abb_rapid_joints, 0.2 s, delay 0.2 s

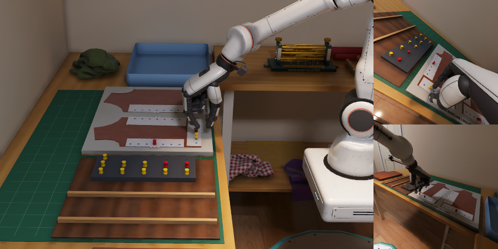R joints 20 -8 130 14 33 -46, 512 -105 75, -7 0 -100, 100 0 -7, 5, tips 21 47 176, 22 85 178, 9 62 106, -14 57 94, -30 56 84. Torso joints 347. Base. Camera 562 1293 785, 0 -89 -46, -100 0 1
MoveAbsJ [20.4,-7.6,129.8,14.4,33.2,-46.0], vmax, fine, tool0;
g_MoveTo 5.4;
Set_thumb [21.2,46.9,176.1];
Set_index [22.1,85.3,177.9];
Set_middle [8.8,61.8,105.8];
Set_ring [-13.8,57.4,93.8];
Set_little [-30.0,55.8,84.4];
Set_torso [346.5];
Set_base [0.0,0.0,0.0];

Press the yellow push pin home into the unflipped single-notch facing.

MoveAbsJ [20.7,-7.1,130.7,17.3,31.5,-48.5], vmax, fine, tool0;
g_MoveTo 5.8;
Set_thumb [21.1,46.8,176.1];
Set_index [21.6,86.3,178.1];
Set_middle [8.7,61.6,105.7];
Set_ring [-13.9,57.5,93.9];
Set_little [-30.3,55.9,84.1];
Set_base [0.2,0.0,0.0];
